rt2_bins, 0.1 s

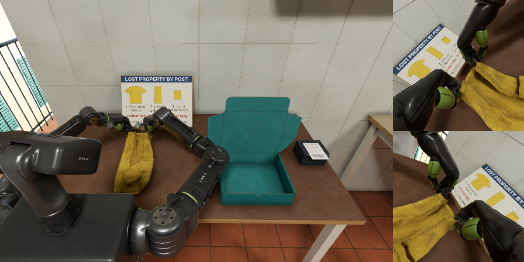R 626 -56 911, 16 11 -98, 81 55 20, 0, tips 16 49 120, 23 59 126, 4 51 123, -13 51 122, -27 52 110. L 625 63 912, 16 -11 -98, -80 57 -19, 0, tips 14 -50 120, 20 -58 125, 4 -53 123, -13 -52 122, -28 -53 109. Base. Camera -241 -301 1572, 80 1 -60, 1 -100 -1

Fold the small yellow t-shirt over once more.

0 121 128 133 132 122 127 255 128 128 128 128 128 128 128 128 128 128 128 128 128 128 128 121 128 133 123 122 130 255 128 128 128 128 128 128 128 128 128 128 128 128 128 128 128 128 128 128
